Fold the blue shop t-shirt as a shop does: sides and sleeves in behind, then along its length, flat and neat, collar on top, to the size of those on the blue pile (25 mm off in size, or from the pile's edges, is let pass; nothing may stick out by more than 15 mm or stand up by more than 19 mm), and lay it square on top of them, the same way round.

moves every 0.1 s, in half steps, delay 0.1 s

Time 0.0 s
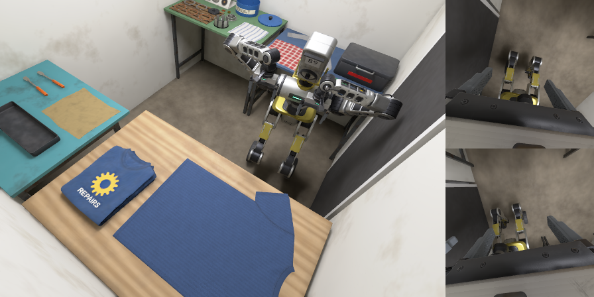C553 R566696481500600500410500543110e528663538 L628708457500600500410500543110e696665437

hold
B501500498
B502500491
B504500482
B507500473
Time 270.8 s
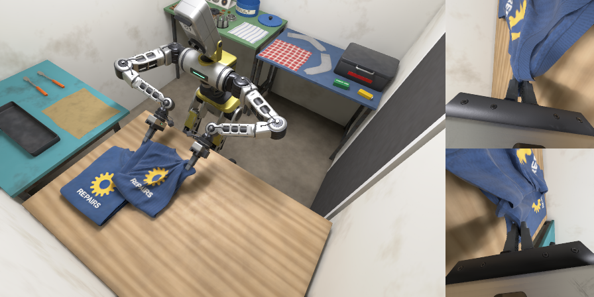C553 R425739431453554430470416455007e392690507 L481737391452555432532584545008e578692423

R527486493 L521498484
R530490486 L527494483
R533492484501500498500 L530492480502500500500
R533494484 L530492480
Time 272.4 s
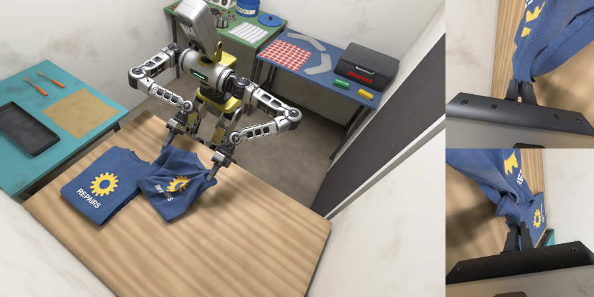C553 R452732419454557432468418453007e413688489 L506732376454557432532582548008e597693440

R528504495501496498500 L527504493502496500500
R530504495501496498500 L527504491502496500500
R529504493502496500500 L527504491502496500500
R529504493502496500500 L527504493501494498500
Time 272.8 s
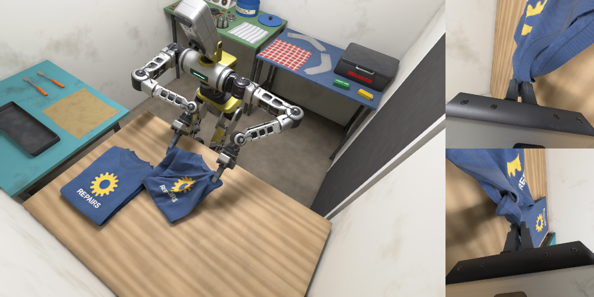C553 R460733418457559431469419450007e418689486 L513733374457559432531581550008e601693444

R527502493501496498500 L527504493501496498500
R528502495501496498500 L527504493502496500500
R528504495502496500500 L529504493502496500500
R530506495502496500500 L527504491502496500500
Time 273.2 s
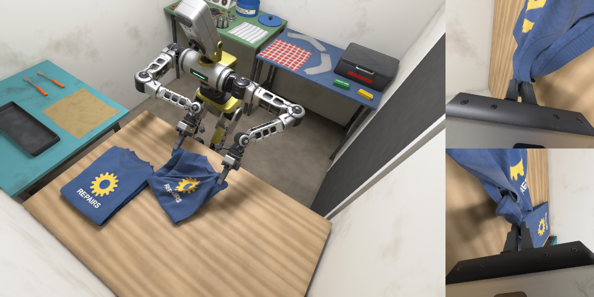C553 R465733417460560431469420448007e421690484 L518734373459560431530580552008e602693446

R528504495501496498500 L527504491502496500500
R525504494501496498500 L525502494501496498500
R516502496 L516502496
L506502499502498500500
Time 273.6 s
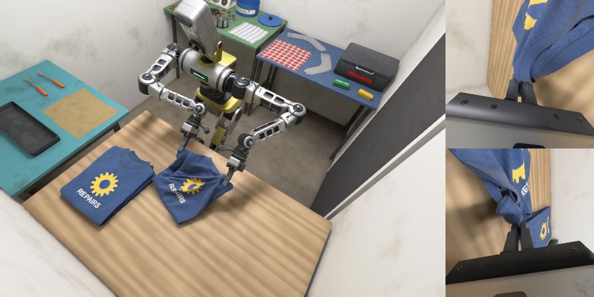C553 R471734416462561431470421446007e426691483 L523734371462561431530579553008e604694449

hold
R500500500
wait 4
B497500500
B486500500
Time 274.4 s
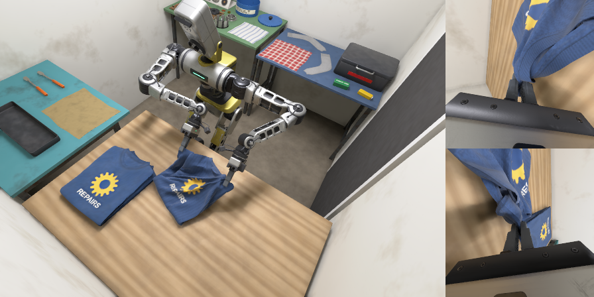C553 R471734416462561431470421446007e427691483 L524734371462562431530579554008e604694450

B470500500
B456500500
B448500500
B446500500
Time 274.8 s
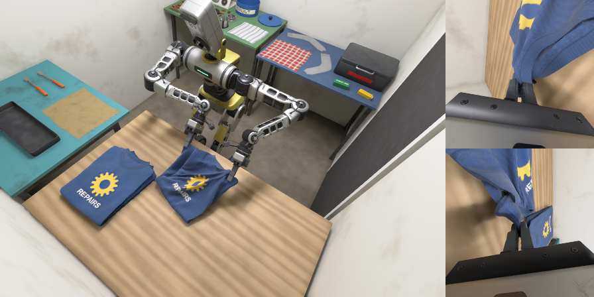C553 R477734425462561431470421446007e433691492 L530734380462562431530579554008e611694458

B451500500
B461500500
B476500500
hold
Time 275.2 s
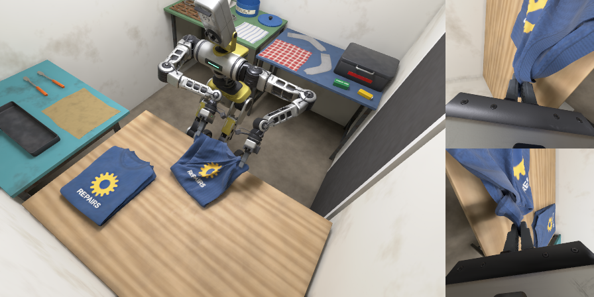C553 R490734442462561431470421447007e445691509 L543734398462561431529579554008e623694476

hold
B500500500
hold
hold
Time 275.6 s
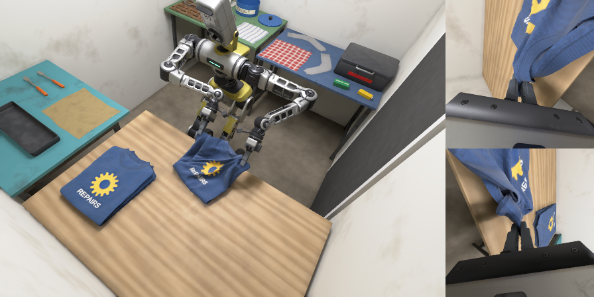C553 R491735444462561431470421446007e447691511 L544735399462562431530579554008e625694478

hold
hold
hold
hold
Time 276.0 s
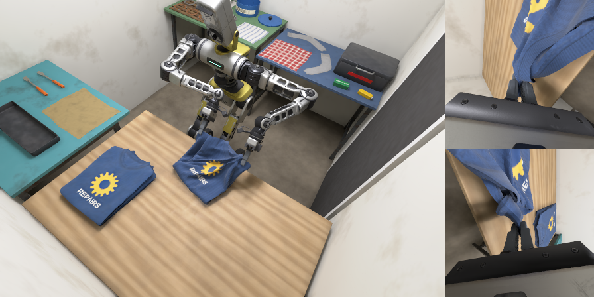C553 R492734444462561431470421446007e447691511 L544734400462562431530579554008e625694478

hold
R500514506 L502514510
R499528513500502500500 L504528517500502500500
R500534515 L507534521
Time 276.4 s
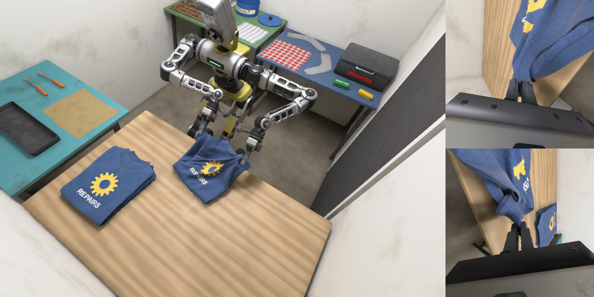C553 R491737445462561431470421447007e447693511 L545737402462562431530579554008e626694479

R502534516500502500500 L507534521500502500500
R500536516 L507536521
R500534515502502500500 L505534519500502500500
R498534515 L505534521500504500500
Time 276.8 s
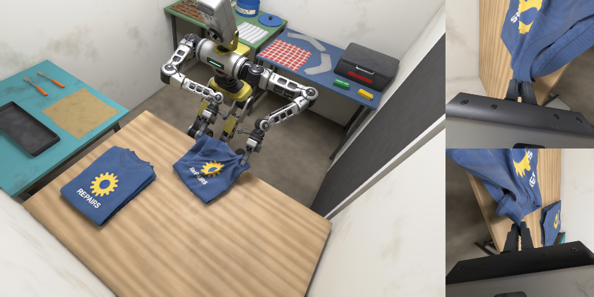C553 R491745449461562432469421447007e447697511 L546745406461562432531579553008e627694481

R500534515500502500500 L505534521
R500530515498504500500 L504528517500502500500
R499524513499504502500 L504524516499502502500
R497522513497504503500 L504524516497504503500
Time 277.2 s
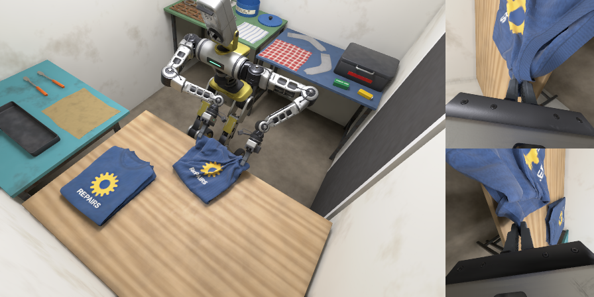C553 R491751452459561432468421448007e447701512 L547751410459561432531579552008e628694483

R497522513497504503500 L502524516497504503500
R497524511497504503500 L502522516497504503500
R497524511497504503500 L502522516497504503500
R497522513497502503500 L502524516497504503500
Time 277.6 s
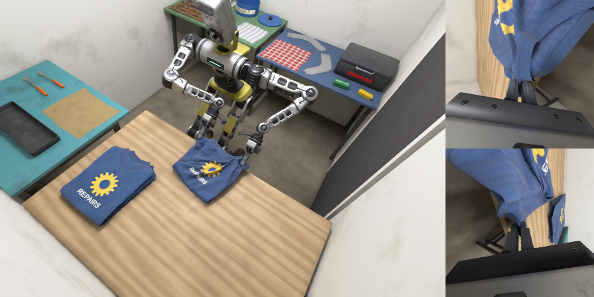C553 R490756454456558432469419451007e448703512 L547756413456558432531581549008e628694484

R497520513496502501500e506504499 L502522516497502503500
R498514509498502500500e504502499 L500512510
L499504504
hold
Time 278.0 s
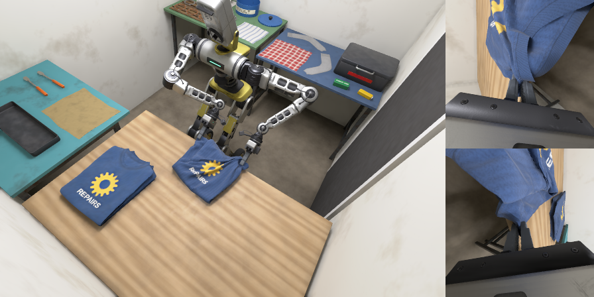C553 R490759456454556431469417453007e449705512 L548759416454556431531583547008e629696486

hold
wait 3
R500498500500500500507 L500498500500500500506
R500496500500500500521 L500496500500500500520
R500496500 L502496500
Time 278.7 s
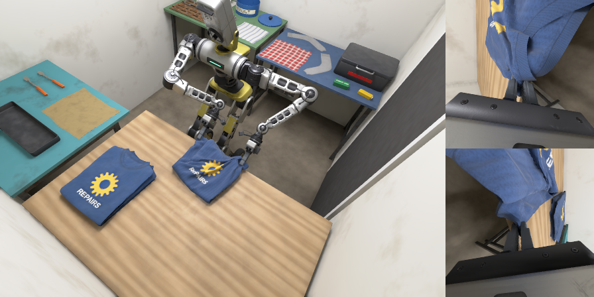C553 R490759456454556431469417453007e449705512 L547759416454556431531583547014e629696485

R499496502500500500523 L504496499
R497498513 L512496497
R494500524500500500518 L524498496500500500503
R493502529 L532500496
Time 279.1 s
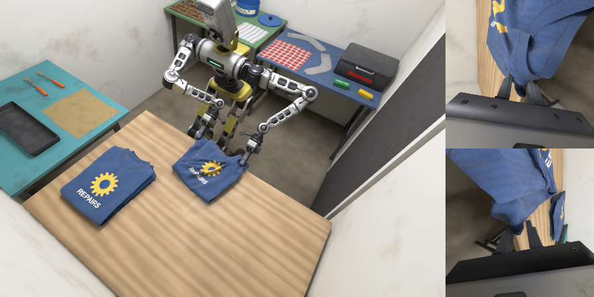C553 R489758458455556431469417453030e447705512 L549758416454556431531583547031e630695488

R493502531 L532500498
R495502530 L530500497
R495498530500502500504 L528498497500500500504
R494486526502502500500 L525486502501500498500
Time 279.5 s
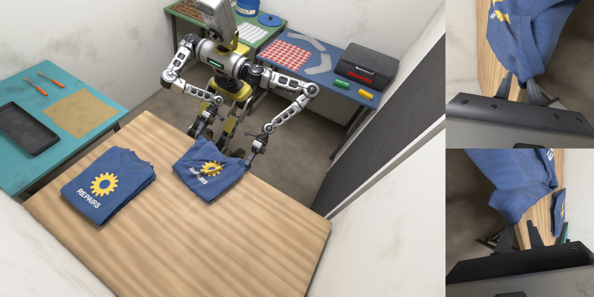C553 R488759464455556431469417453030e445705513 L555758415454556431531583547031e632694492

R495472522503500497503 L524472506503500497500
R495464520505500497500 L521466509505502497500
R494462518505500497503 L521464509505500497505
R494464518505500497500e486474503 L519464510505500497500
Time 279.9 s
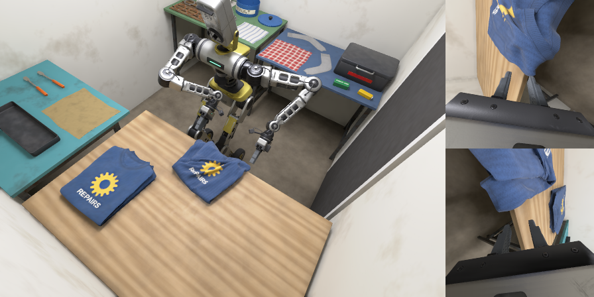C553 R487754469455559433467419451037e442703514 L561753417455559433533581549035e633687496

R496462517505500497505e490460500 L516464508505500495505
R501454506507500496500e499442496 L506456507505500495500
R507448494509500494505 L494446508507500494505
R507444488509500494500e506418500 L489444507509500494500
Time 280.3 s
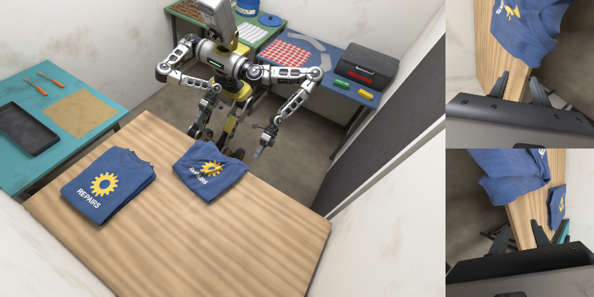C553 R486745472457563435465422448045e440694514 L564745419457563435535578552045e631674499

R507444488509502494505e507418502 L485444508511500493505
R510442489509502494500e503448505 L487442507509500494500
R510446489509500494505e498470507 L485444508509502494505e423386505
R506454490507500494500e500468506 L487454507507502496500e410390504
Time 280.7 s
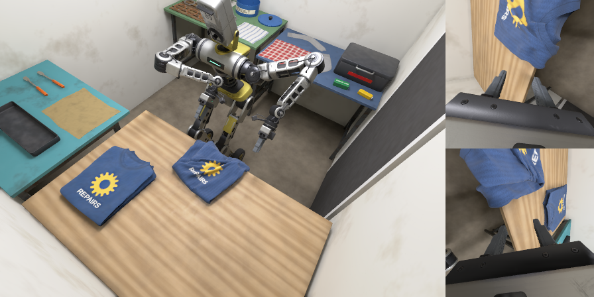C553 R488731469460570441461428442060e440679515 L561731421461570440539571558060e618647499

R504466493505500497500e502466508 L490466502505500497500e440432507
R504472493505500497500e504466507 L492472502e491486515
R505474495503500497500 L493474504504500499500e525518518
R503482497 L495482505e524520513
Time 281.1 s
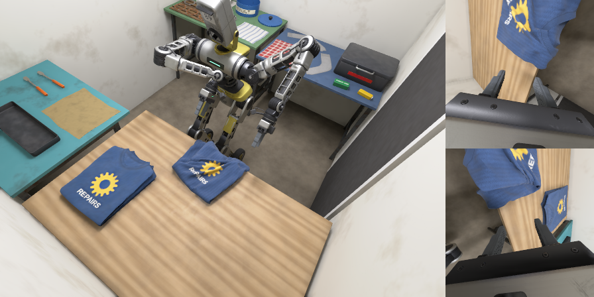C553 R489724468462573444459432439060e441673516 L559724421463573443541568560060e611639500

R500494498502500500500 L499494502502500500500e509510504
L500500500502500500500e502502500
Le500502498
hold
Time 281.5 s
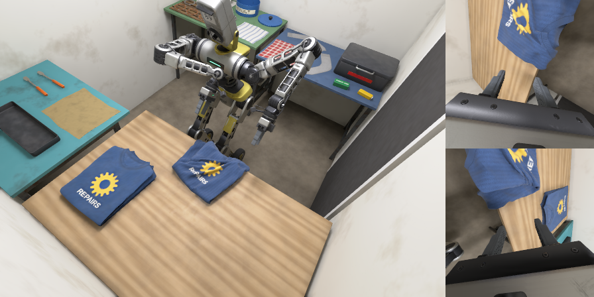C553 R490722468463574445459433438060e441672517 L558722422463574445542567562060e614642502

hold
B500500496
B499500489
B498500479
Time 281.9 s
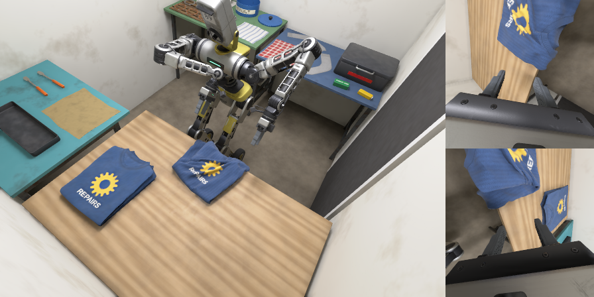C553 R488722468462574445458433439060e440672518 L557722421462575445543567561060e613642501

L498500500 B498500469
B497500460
R498500500 L498500499 B497500452
B496500444
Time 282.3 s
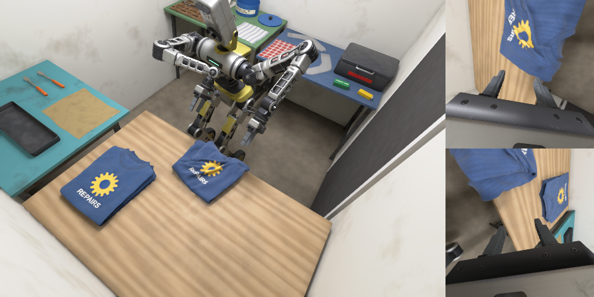C553 R480722473457574449452433443060e438672525 L543722420457575449548567557060e609641494

L498500500 B496500438
B495501432
B495501427
R500500502 B495500424
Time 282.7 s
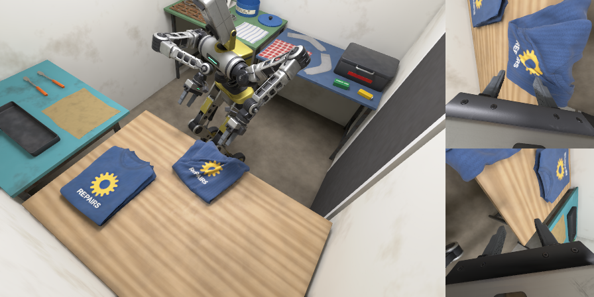C553 R464722486446574460441433455060e434672548 L513722420447575460560567545060e592641477

B495500421
B494500420
L500500500 B494501420
R500500500 B495501421
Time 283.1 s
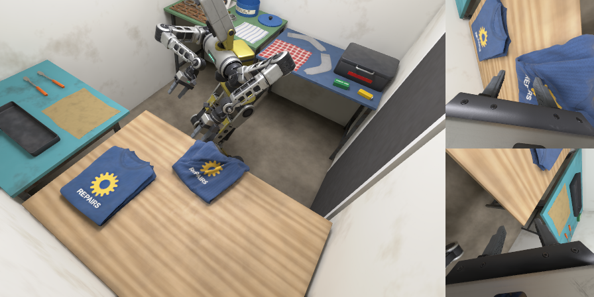C553 R451722502439574472432433469060e434672566 L485722427440575472568567531060e577641468

B495500422
B495500426
B495500431
B495500436
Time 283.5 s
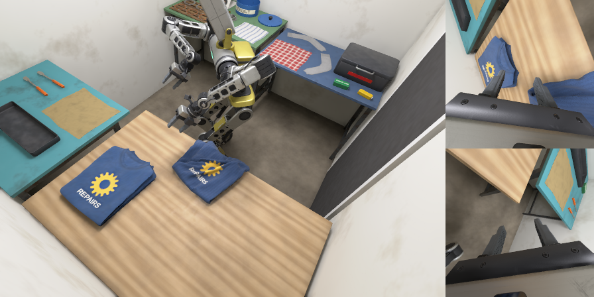C553 R441722522434574487427433485060e440672589 L457722441435575487573567515060e555641459

B496500442
B497501450
R500500498 L501500498 B497501458
B498500467
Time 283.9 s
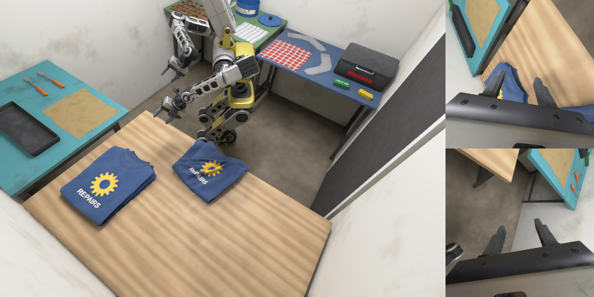C553 R437722539433574499426433499060e450672607 L438722456434575499575567501060e536641456

B498500476
R500500500 B499500485
R501500498 L501500498 B498500494
B492500499
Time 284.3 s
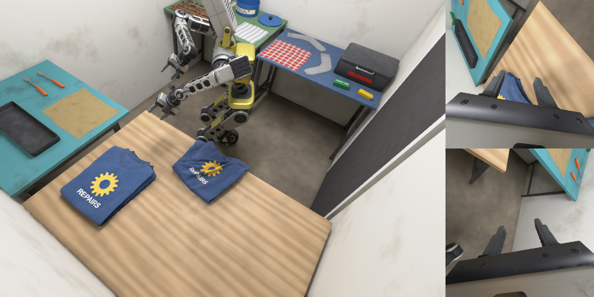C553 R437722544433574502426433502060e452672611 L434722461433575502575567497060e531641456

L502500500 B479500501
B464500500
B452500500
B444500500
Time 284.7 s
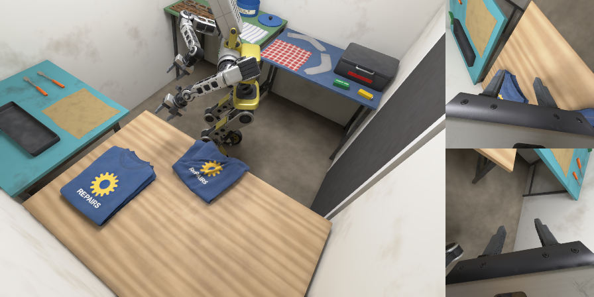C553 R448722543433575502426433502060e461672610 L445722460434575502575566497060e540642455

B441500500
B441500500
B446500500
B454500500
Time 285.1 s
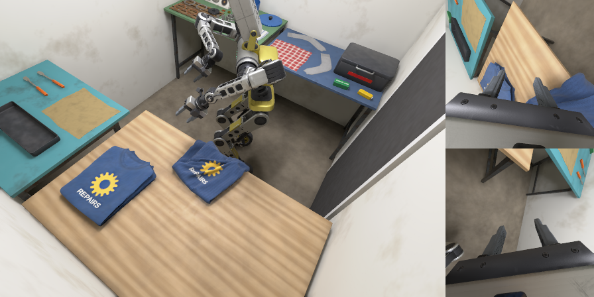C553 R473722541433574502426433502060e486672608 L471722458433574502574567497060e565642454

B465500500
B478500500
hold
B499500505
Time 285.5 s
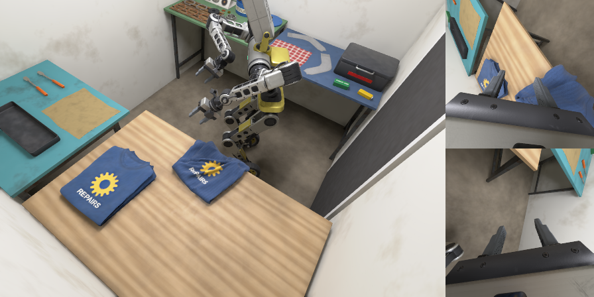C553 R487722540433574502426433502060e502672607 L485721457433574502574567497060e582642453

B500500514
B499500524
R501498498 B498500533
R500500498 B497500541
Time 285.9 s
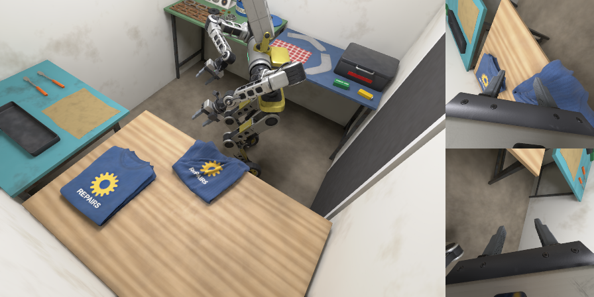C553 R488722533433574498426433497060e500672602 L491722451433575498575567502060e589642453

L501500498 B496500549
B496499556
R502500500500498500500 L502500500 B495499562
R500500500 B495500568
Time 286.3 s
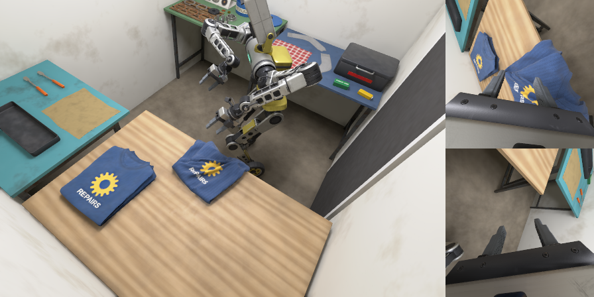C553 R495722521434574489427433487060e497672592 L509722439434575488573567513060e603642454

B495500573
R500500498 B495500577
L500500500 B495500579
B495499580
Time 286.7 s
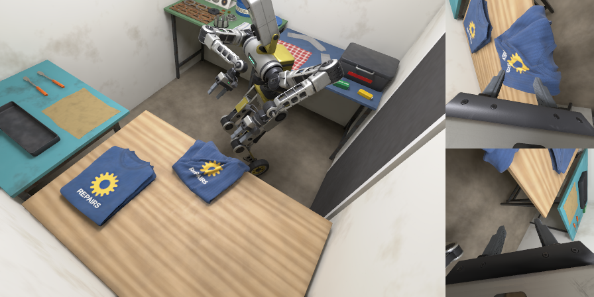C553 R508722502439574474432433470060e494672572 L540722426439574474569567529060e628642461

B495499581
B495500580
B495500578
B495500575
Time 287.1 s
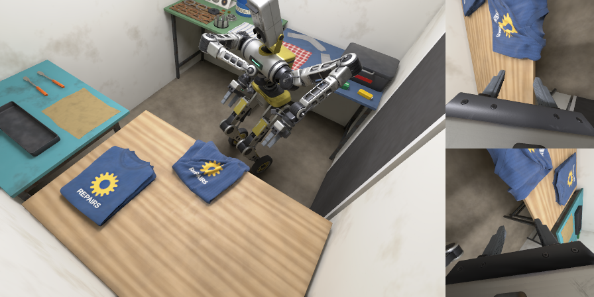C553 R529722484448574458442433453060e497672545 L581722420448574458558567547060e658642480

B495499571
B495500567
B496500561
B497500554
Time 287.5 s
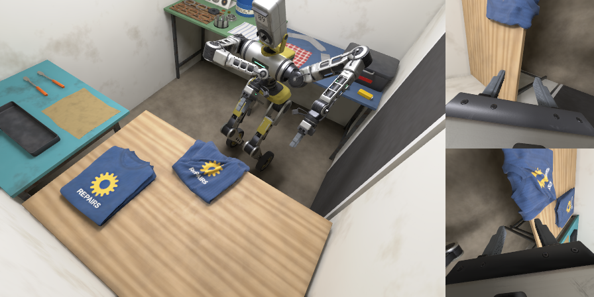C553 R545722476457574449452433443060e502672532 L608722422456574449549567556060e671642493

B497500546
L498500500 B497500538
B498500530
R498500500 B499500521
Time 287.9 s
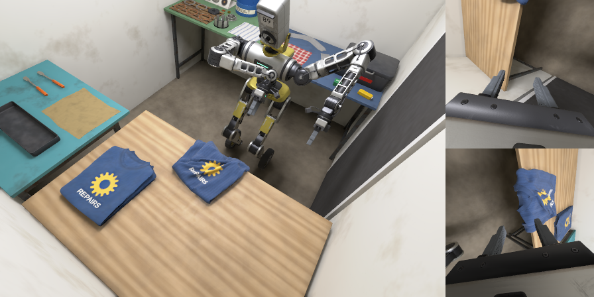C553 R558722472464574444460433437060e508672521 L628722427464574444541567562060e681642507

L498500499 B500500511
R498500500 L498500499
hold
hold
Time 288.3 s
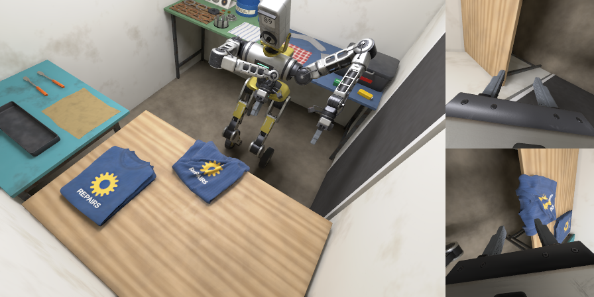C553 R561722471465574443462433436060e510672518 L631722428465575443539567564060e683642510

hold
R481514505493502504500
R459528508488502509500
R449532511486502510500
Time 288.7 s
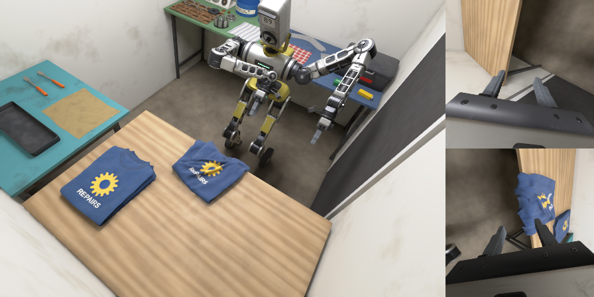C553 R558724471463572441463430439060e509672518 L631722428465575443539567564060e683642510

R451532510484502510500
R453532512484502510500
R453532512484504510500
R451532510486504510500
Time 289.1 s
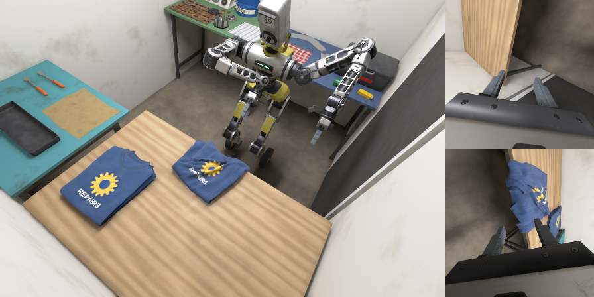C553 R547731473458561433467421448060e503675520 L631722428465575443539567564060e683642510

R451532510486502512500
R451532510484502512500
R453532510484502510500
R457534509484502510500e492514502
